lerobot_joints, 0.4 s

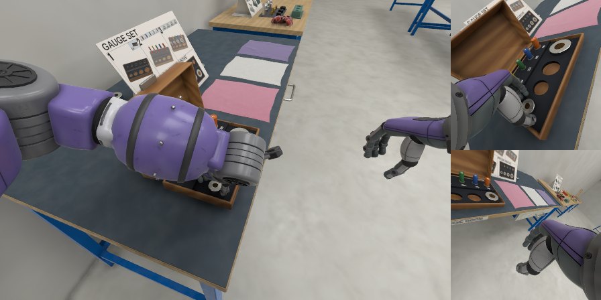R joints 55 87 -28 125 69 -58 32, 456 -325 964, 0 0 -100, 99 17 0, 41, tips 15 19 125, 21 75 125, 4 74 126, -12 75 122. L joints 116 16 -109 109 54 -97 133, 476 24 861, 0 0 -100, -82 -57 0, 47, tips 15 -16 124, 21 -78 125, 4 -78 125, -12 -78 122. Torso joints 406. Base. Head 0 46. Camera 175 0 1288, 70 0 -72, 0 -100 0
{"right_j1.pos": 55.4, "right_j2.pos": 87.4, "right_j3.pos": -27.9, "right_j4.pos": 125.2, "right_j5.pos": 69.0, "right_j6.pos": -58.2, "right_j7.pos": 31.9, "right_grip.pos": 42, "right_thumb_x.pos": 14.8, "right_thumb_y.pos": 18.8, "right_thumb_z.pos": 124.8, "right_index_x.pos": 20.8, "right_index_y.pos": 74.6, "right_index_z.pos": 125.5, "right_middle_x.pos": 4.4, "right_middle_y.pos": 74.1, "right_middle_z.pos": 125.6, "right_ring_x.pos": -12.4, "right_ring_y.pos": 75.1, "right_ring_z.pos": 121.9, "left_j1.pos": 116.1, "left_j2.pos": 15.8, "left_j3.pos": -109.1, "left_j4.pos": 109.2, "left_j5.pos": 53.6, "left_j6.pos": -97.0, "left_j7.pos": 132.7, "left_grip.pos": 49, "left_thumb_x.pos": 15.4, "left_thumb_y.pos": -15.7, "left_thumb_z.pos": 124.5, "left_index_x.pos": 20.7, "left_index_y.pos": -77.9, "left_index_z.pos": 125.3, "left_middle_x.pos": 3.5, "left_middle_y.pos": -77.6, "left_middle_z.pos": 125.1, "left_ring_x.pos": -12.3, "left_ring_y.pos": -77.8, "left_ring_z.pos": 121.9, "t1.pos": 406.5, "forward.pos": 0.0, "left.pos": 0.0, "turn_left.pos": 0.0, "pan.pos": 0.0, "tilt.pos": 45.8}

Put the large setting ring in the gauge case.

{"right_j1.pos": 55.2, "right_j2.pos": 87.2, "right_j3.pos": -28.1, "right_j4.pos": 125.1, "right_j5.pos": 68.7, "right_j6.pos": -58.1, "right_j7.pos": 32.0, "right_grip.pos": 42, "right_thumb_x.pos": 14.7, "right_thumb_y.pos": 18.9, "right_thumb_z.pos": 124.8, "right_index_x.pos": 20.8, "right_index_y.pos": 74.6, "right_index_z.pos": 125.5, "right_middle_x.pos": 4.4, "right_middle_y.pos": 74.0, "right_middle_z.pos": 125.6, "right_ring_x.pos": -12.4, "right_ring_y.pos": 75.1, "right_ring_z.pos": 121.9, "left_j1.pos": 122.3, "left_j2.pos": 18.7, "left_j3.pos": -103.7, "left_j4.pos": 112.2, "left_j5.pos": 60.3, "left_j6.pos": -100.4, "left_j7.pos": 128.8, "left_grip.pos": 49, "left_thumb_x.pos": 15.4, "left_thumb_y.pos": -15.8, "left_thumb_z.pos": 124.5, "left_index_x.pos": 20.7, "left_index_y.pos": -77.7, "left_index_z.pos": 125.3, "left_middle_x.pos": 3.6, "left_middle_y.pos": -77.2, "left_middle_z.pos": 125.0, "left_ring_x.pos": -12.2, "left_ring_y.pos": -77.2, "left_ring_z.pos": 121.9, "t1.pos": 408.2, "forward.pos": 0.0, "left.pos": 0.2, "turn_left.pos": 0.0, "pan.pos": 0.0, "tilt.pos": 45.7}
